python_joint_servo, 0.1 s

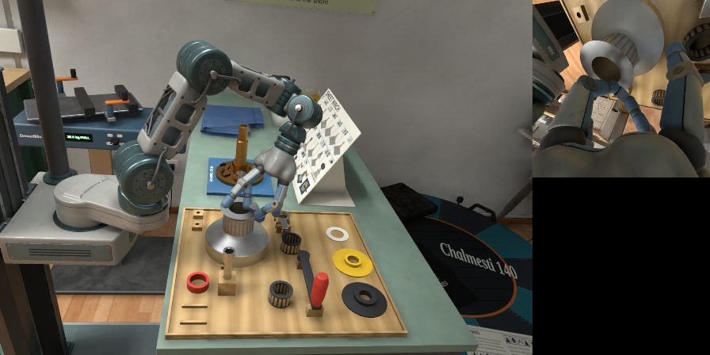R joints 23 -47 23 97 65 85 13, 470 -50 996, -40 -27 -88, 59 -80 -3, 20, tips 0 -19 157, 97 0 156, 0 20 157, -98 0 155. Torso joints 581. Base. Camera 374 -851 1550, 13 86 -50, 99 -9 10
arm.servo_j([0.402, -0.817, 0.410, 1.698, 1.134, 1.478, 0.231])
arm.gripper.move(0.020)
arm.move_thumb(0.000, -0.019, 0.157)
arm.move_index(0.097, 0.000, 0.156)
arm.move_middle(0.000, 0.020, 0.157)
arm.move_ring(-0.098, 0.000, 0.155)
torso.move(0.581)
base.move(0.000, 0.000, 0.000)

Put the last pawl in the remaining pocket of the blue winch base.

arm.servo_j([0.097, -0.460, 0.512, 1.674, 1.475, 1.406, -0.144])
arm.gripper.move(0.005)
arm.move_thumb(0.000, -0.013, 0.154)
arm.move_middle(0.000, 0.011, 0.153)
